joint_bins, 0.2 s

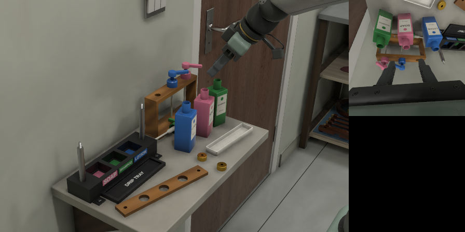R joints -6 2 -29 115 35 38 -59, 526 -112 206, 57 14 -81, -24 97 0, 50. Torso joints 427. Camera -46 937 742, 48 -72 -50, -83 -56 2

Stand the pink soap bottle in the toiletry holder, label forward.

135 128 135 128 127 128 129 115 113
